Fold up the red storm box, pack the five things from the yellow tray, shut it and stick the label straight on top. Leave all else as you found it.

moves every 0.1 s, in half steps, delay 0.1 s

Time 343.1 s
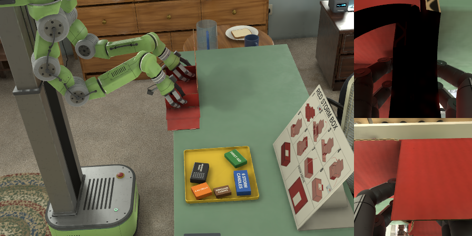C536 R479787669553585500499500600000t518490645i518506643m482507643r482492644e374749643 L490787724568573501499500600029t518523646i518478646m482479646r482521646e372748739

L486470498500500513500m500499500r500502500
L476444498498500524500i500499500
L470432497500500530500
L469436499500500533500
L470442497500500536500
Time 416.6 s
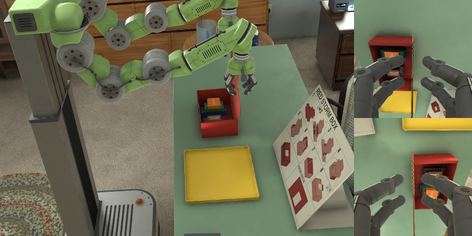C536 R536736608498598519400499497025t518479647i518520646m482521646r482480646e463698593 L533736679499598481600502503026t518521647i518478647m482479646r482521647e459696689

R496550498 L494552499
R497526500 L497526500
R496510501
L497498500
Rt500503500i500498500m500498500r500502500 Lt500497500i500503500m500502500r500497500
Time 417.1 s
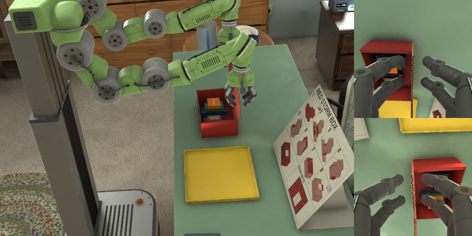C536 R535747608498598519400498499025t518479647i518520646m482521646r482480646e461705592 L533747679499598481600501503026t518521647i518478647m482479646r482521647e457702689

Rt500505500i500495500m500496500r500504500 Lt500495500i500506500m500504500r500494500
Rt500505500m500496500r500504500 Lt500495500m500504500
Rt500505500i500495500m500496500r500504500 Lt500495500i500506500m500504500r500494500
Rt500505500i500495500m500496500r500504500 Lt500495500i500506500m500504500r500494500
Rt500505500i500495500m500496500r500504500 Lt500495500i500506500m500504500r500494500
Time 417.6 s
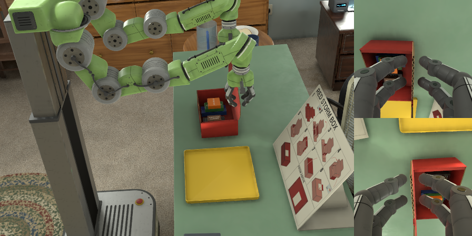C536 R535747608498598519400498499015t518485647i518516646m482517646r482483646e461705593 L533747679499598481600501503015t518515647i518484647m482483646r482515647e457702689

Rt500505500i500495500m500495500r500504500 Lt500495500i500506500m500504500r500494500
Rt500505500i500495500m500495500r500504500 Lt500495500i500506500m500505500r500494500
Rt500505500i500495500m500495500r500504500 Lt500495500i500506500m500505500r500494500
Rt500505500i500495500m500495500r500505500 Lt500495500i500503499m500505500
Rt500500499i500499500m500495500r500505500 Lt500500499i500501499m500505500r500499499
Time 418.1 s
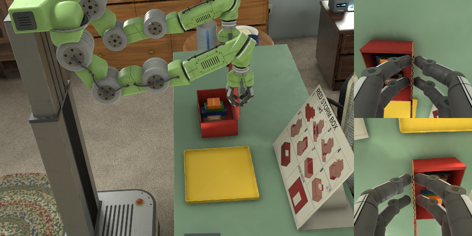C536 R535747608498598519400498499001t518492647i518509647m482510647r482489646e461705593 L533747679499598481600501503001t518508647i518491648m482489646r482508647e457702689

Rt500500499m500500499r500505500 Lt500498499i500504498m500501499r500496498
Rt500503499i500497499m500498499r500501500 Lt500487493i500522489m500517491r500479489
Rt500516493i500480490m500481491r500517491 Lt500475486i500536477m500532479r500464476
Rt500526485i500465477m500465478r500532478 Lt500468478i500545465m500541468r500456464
Rt500532478i500456466m500457467r500540468 Lt500469479m500541469r500457465
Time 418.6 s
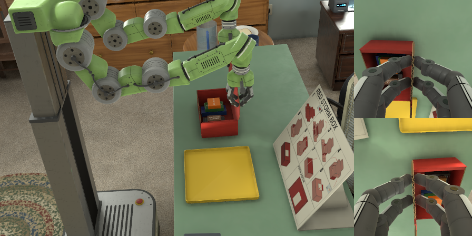C536 R535747608498598519400498499000t518493647i518508647m482509646r482494646e461705593 L533747679499598481600501503000t518506646i518493647m482492646r482505647e457702689

hold
Lr500458466
Rm500459468r500538470
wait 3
R496496498
R496494498 L494494499
R498494497
hold
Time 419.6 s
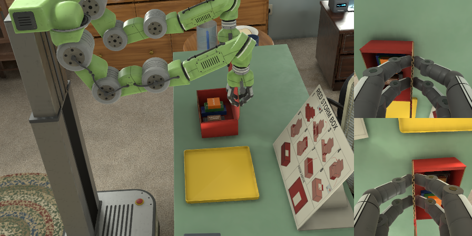C536 R535747608498598519400498499000t518495646i518507646m482507646r482495645e461705593 L533747679499598481600501503000t518505646i518493647m482493645r482505646e457702689

hold
R488498497502524499500 L489498499500476500500
R479498499500546497500 L480498497500452500500
R473496501499558498500 L474498495500442497500
R474496502499558498500 L475496494500442497500
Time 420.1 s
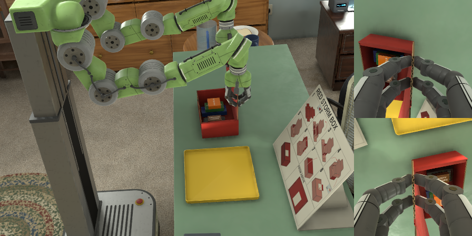C536 R533747608503598519402499519000t518495646i518507646m482507646r482495645e458707592 L531747678504598481597501524000t518505646i518493646m482492645r482504646e454703689

R478496504502558499500 L478498491500442500500
R482498509500558500500 L481500489500442500500
R484500512500560500500 L483500488500442500500
R484498512500558500500 L485500487500442500500
R483498513502558499500 L483498485499442498500
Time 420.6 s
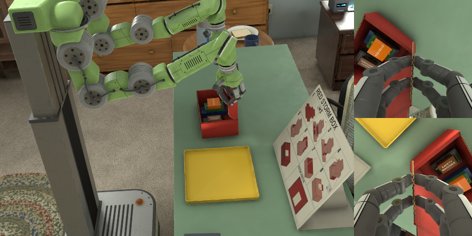C536 R529747609513598514425500566000t518495646i518507646m482507646r482495645e449710594 L526747676514598486572500569000t518505646i518493646m482492645r482504646e444706687

R481498515502558496500 L481498482498442497500
R481498517502558493500 L481500482498442494500
R481500517502556493500 L483500481498442494500
R479502519504556489500 L481502479497444490500
R477504520505554484500 L480506477496444485500
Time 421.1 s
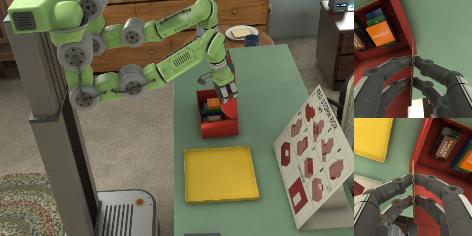C536 R525747613522597507466501594000t518495646i518507646m482507646r482495645e440712596 L523747672523597495528499596000t518505646i518493646m482493645r482505646e436708684

R469510519506548475500 L471512479495452476500
R461516515507540467500 L461516482494460466500
R452526509509526456500 L452526486494474456500
R446532506507514447500 L448534492497484447500
R448542502503504442500 L448542494499494443500
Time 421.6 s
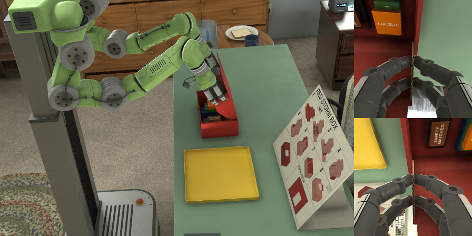C536 R517751616550587501502498600000t518495646i518507646m482506646r482494645e421724596 L515751669549587502492502600000t518505646i518493646m482493645r482505646e417719684

R453546501501500442500 L450546498502500440500
R459552499499498440500 L457554500504502439500
R463556498499498440500 L464558502504502439500
R470558497499500440500 L471560502504500439500
R474558499499498443500 L474560499505502444500
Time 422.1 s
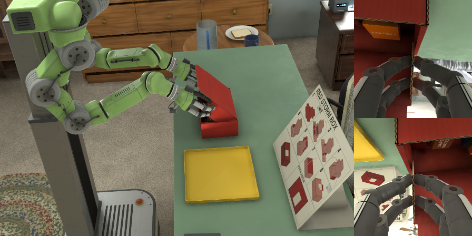C536 R508763615585552501501495600000t518495646i518507646m482507646r482495645e387739585 L506762669586552505492504600000t518505646i518493646m482492646r482504646e383734694

R484538502500496460500 L483540498502504463500
R494512502499498486500 L493514498500502487500
R507482500498500514500e513510510 L506484501501500514500
R514462499497500535500 L514464502501500534500
R518452501496498544500 L520454503502502546500
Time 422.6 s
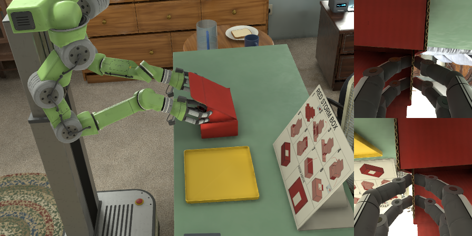C536 R506766615592539502500496600000t518495646i518507646m482507646r482495645e379744580 L504766668592539504493504600000t518505646i518493646m482492646r482504646e376739699

R521452501495496546500 L523456500504504548500
R526454501494494548500 L526456501502506549500
R528456501494494545500t500524486i500466477m500467479r500531479 L526458501501506544500t500476485i500535477m500533478r500467477
R518470501496496528500t500509496i500487494m500488494r500512494 L517472499501504527500t500492496i500513494m500512494r500487494
R507486502499498511500t500499500i500500501m500501500r500500501 L507488500500502510500t500501500i500500501m500499500r500499500
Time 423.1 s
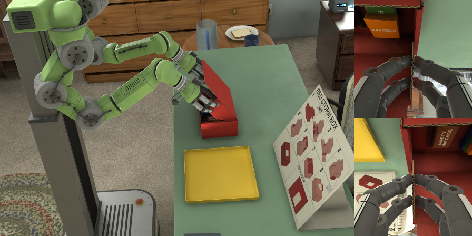C536 R512756615570572502497500600000t518495646i518507646m482507646r482494645e398739589 L510756669570572502496500600000t518505646i518493647m482492646r482505647e392729690

Rt500499500i500501500m500501500r500499500 Lt500501500i500499500r500501500
Rt500499499i500501499m500502499r500500499 L494498499500500500500t500501500i500498500m500498500
Rt500499499i500502499m500502500r500500499 Lt500501499i500498499m500498500r500501499
Rt500495499i500506499m500506500r500496499 Lt500505499i500494499m500495500r500506499
Rt500492500i500508501m500507501r500492500 Lt500509499i500492499m500492500r500511498
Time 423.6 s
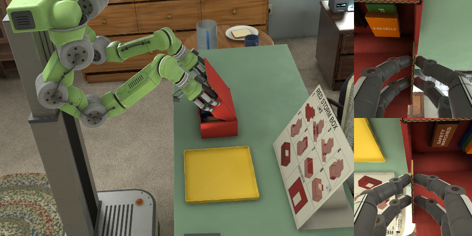C536 R512755615568573502497500600003t518490646i518509646m482509646r482490646e401737591 L510755669568573502497500600003t518510646i518491647m482489646r482508647e396728689

Rt500491500m500506501r500491500 Lt500509500i500493500m500494500r500510499
R497498500r500494501 Lt500504500m500497500r500506500
R492494499t500498500i500503500m500504500 L493494500t500503501i500496501m500497501r500504501
R473472498t500499500i500504500m500505500r500498500 L472472499i500496501
R453452498m500504500r500498500 L453450498i500497500m500497500
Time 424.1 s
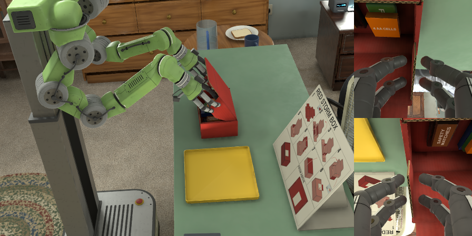C536 R511755615568573502497500600020t518481646i518517647m482517647r482482647e401737591 L509755669568573502497500600020t518519646i518482647m482482647r482518646e395728689

R460460498 L462460499
R482482499 L483482501r500501500
L497498500
hold
hold
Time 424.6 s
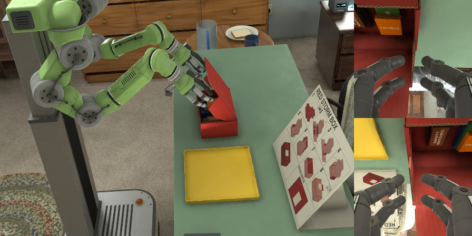C536 R505748615568573502497500600024t518480646i518520647m482520647r482480647e398736589 L503748669568573502497500600023t518520647i518480647m482480646r482520647e391726691

hold
R496500501
R497500502 L497500500
R498500501 L500500500
R500500500
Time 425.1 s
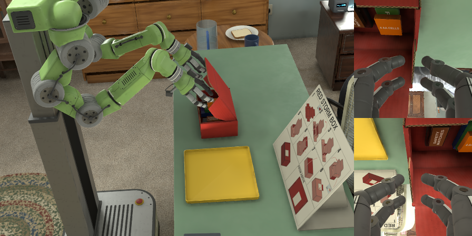C536 R505749615568573502497500600024t518480646i518520647m482520647r482480647e398736589 L503749669568573502497500600023t518520647i518480647m482480646r482520647e391726691

hold
hold
R479486516488484501500t500505500i500494500m500495500r500505500 L503500540495502526500t500506500i500494500m500495500r500505500e541498484
R460474533474470502500 L510498578488504550500t500511500i500489500m500489500r500511500e588490480
R454466545465460504500t500505500i500494500m500495500r500505500e495492496 L522496594475506557500t500516500i500484500m500484500r500516500e620480492
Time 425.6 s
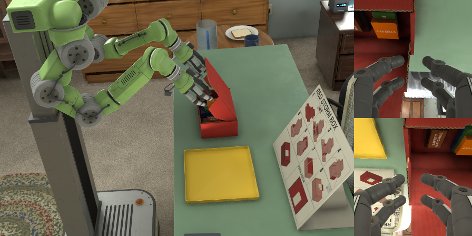C536 R503747617568574503490505599019t518483647i518518647m482518647r482482647e397735589 L504749673559581500497502600029t518523647i518478647m482478646r482522647e394726689

R459466549464458505500t500505500i500494499m500495500r500505500e504498502 L534506587467508553500t500517500i500482500m500482500r500518500e632472515
R466464551464456505500t500505500i500494500m500495500r500505500 L547514572461510548500t500515500i500484500m500484500r500516500
R473462553462454506500t500505500i500494500m500495500r500505500e514494509 L556518553456512541500e632460548
R480460553460452508500t500505500i500495500m500494500r500505500 L557520525450514520500
R486460554462452509500t500505500i500494500m500494500r500505500 L560524502443518498500
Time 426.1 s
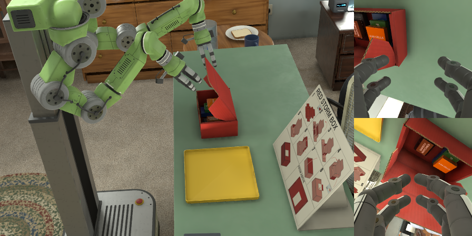C536 R494738630564577504453535581003t518490646i518509647m482511647r482489647e400733590 L514753691520592467499534594072t518544647i518456647m482456647r482544647e426718694

R494458552467452516500t500505500m500494500r500506500e559472548 L561528484441518485500
R502460549471452522500t500503499i500494498m500495498r500505498e570468555 L562530473440518481500
R514460547474450525500t500507497i500489495m500490496r500510496e578456556 L559532465440516481500
R522462549477450525500t500505498i500492496m500493497r500507497e576442553 L557534459441516482500
R529462548477450525500i500493497r500506498 L552540443460510488500
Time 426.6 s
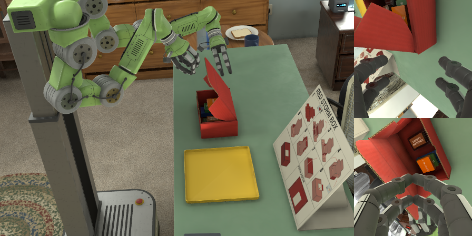C536 R495729643548588505419542542000t518494647i518506647m482506647r482494647e415724602 L529760685519560422519575563073t518545647i518455647m482455646r482545647e444720705

R534464547475452524500 L544542426480504493500
R537466545475454524500t500504498m500495498 L526538415
R535468539479458521500i500494497 L508530416499500496500
R523478523488472514500r500505497 L490522434502500493500
L478514461503502490500
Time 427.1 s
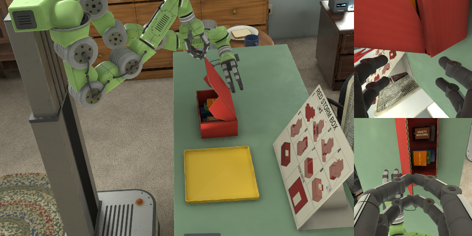C536 R504720655527596501404527498000t518494647i518506647m482506647r482494647e433704615 L538769667518547414525583550073t518545647i518455647m482455646r482545647e453723703

R497500500t500503498 L479506483501502492500
Rr500505498
L496498495
Ri500495497
Ri500495498r500505498
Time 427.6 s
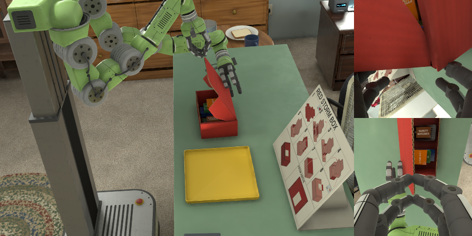C536 R504720656526597501404526496000t518493646i518506647m482506647r482493646e435701616 L535770664519547414529581551074t518545647i518455647m482455646r482545647e449726701

hold
R496498495m500496498
R495498494 L496498495
Rt500503499i500495498
Rr500504498
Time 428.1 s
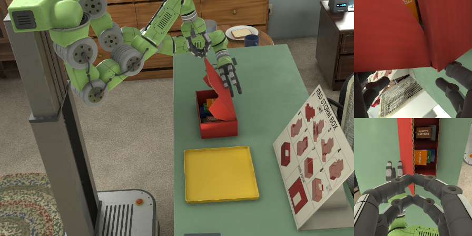C536 R504720655526597501404526496000t518493646i518506647m482506647r482493646e435701616 L535770664519547414529581551074t518545647i518455647m482455646r482545647e449726700

Rm500496498
Lt500499499
R498512497499500498500t500502498
R499534496499500496500
R500546493501500494500i500496498
R501540494501498494500i500496498
R489534496502500486500t500503499e476550491 Lt500500501e503498500
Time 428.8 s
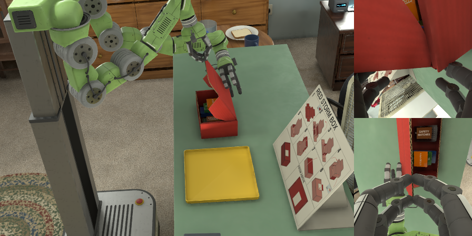C536 R504726655528596501404528496000t518493646i518505647m482506646r482493646e434707616 L535771664519547414529581551074t518545646i518455647m482455646r482545647e449726700

R472532499501500469500
R458536497500500457500t500504499i500493497m500494497r500506498 L496498498502500499500
R458542497501500452500t500505499i500492497m500493497r500507498 L496498498502500496500
R460546498503500458500 L498500497502502496500t501499500
R459552496500500467500 L498500497500502497500t501498500
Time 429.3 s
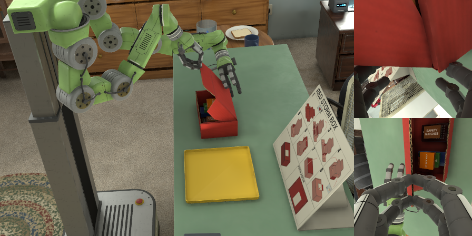C536 R498733654553584502416554497000t518495645i518504646m482504645r482494646e421727611 L534770664519547414530580551075t518546647i518455647m482455646r482545647e448726700

R465558497499500473500t500505498i500492497r500508497 L498500497500500497500
R475566497501500474500m500493497 L498500497502500496500
R486570498501500474500t500504498 L495500496502500496500t501497500
R499574498499500478500t500506498i500491496 L494502495500502497500
R511574501499500486500 L494504495499500498500t501493500
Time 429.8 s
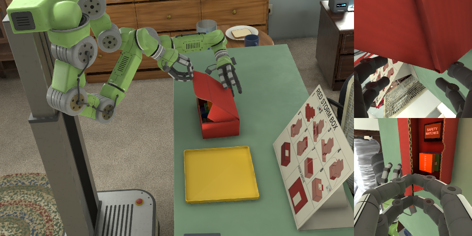C536 R490745654574567503433574498000t518495646i518504646m482505645r482495645e405742598 L534770663520548415535578552078t518549647i518455647m482455646r482545647e448727700

R522568503501500492500i500492497 L495504496499500498500t501492500
R524558502500500497500t500505498m500492497 L491502494502502493500
R518546501501500504500i500490496m500491497r500508497 L485500494503506485500t500494500
R514534499500500507500t500507497i500488495m500489496r500510496 L484500495505508481500
R512524499499500506500t500508496i500486493m500487494r500511495 L486502495505506484500
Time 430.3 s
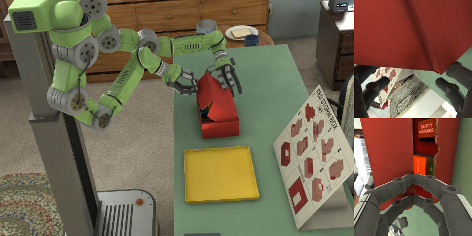C536 R495761654577563503437578497000t518495646i518506647m482506646r482495646e402746594 L534771663521548415542574552073t519544647i518455647m482455646r482545647e446729699

R512518499499500506500t500509496i500484492m500486493r500513494 L489504496504504489500
R507514500499500506500t500510495i500483491m500484492r500514493 L489504496504506489500t500499500
R504508499i500482491m500483492r500515493 Lt500501500
R502502499501500502500t500511495i500480490m500482491r500517492 L490506497t500502500
Rt500512494i500479489m500481490r500518491 L490506497503502498500t500503500
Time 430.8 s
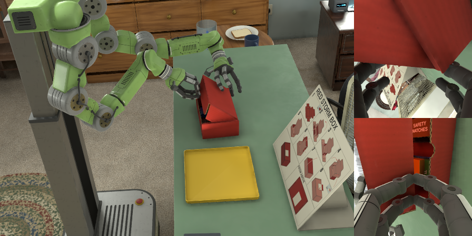C536 R497766654574567503433574497000t518496646i518506647m482506647r482495646e403747595 L532770662523548415552568552070t519541647i518455647m482455646r482545647e443730699

Rt500513493i500478488m500480489r500519490 Lt500503500
Rt500514493i500477487m500478488r500520489 L493506498502502499500
Ri500476486r500521488
R502502499500498493500t500515492i500475486m500476487r500522488 L493506498504504495500
R502510499501496484500t500516492i500473485m500475486r500523487 L489506499507504490500
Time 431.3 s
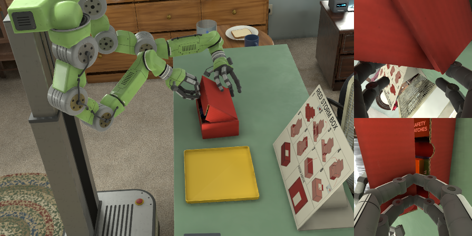C536 R497766654574567503433574497000t518496646i518506647m482506646r482495646e403747595 L532770662523548415552568552074t519545647i518455647m482455646r482545647e443731699

R500514497501496484500t500517491i500472484m500474485r500524486 L486506498509506488500
R499510498502498486500t500517490i500471483m500473484r500525485 L485508497510506487500
R500506500501500489500t500518490i500470481m500472483r500526484 L485508497509508486500
R500506500501500489500t500519489i500469480m500471482r500527483 L485510497509508486500
Ri500468479m500469480r500528482
